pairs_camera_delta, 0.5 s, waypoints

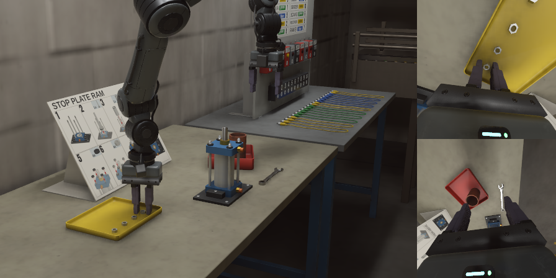R 184 -161 1768, -1 96 26, 90 13 -43, 76. L -170 179 1412, -2 97 26, -99 -4 9, 21. Base. Camera 564, 1 -96 -26

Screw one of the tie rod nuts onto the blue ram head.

R: position x=+0 y=+0 z=+0 | L: position x=+0 y=+0 z=+0 grip=-13 | base forward=+0 left=+0 turn_left=+0.0
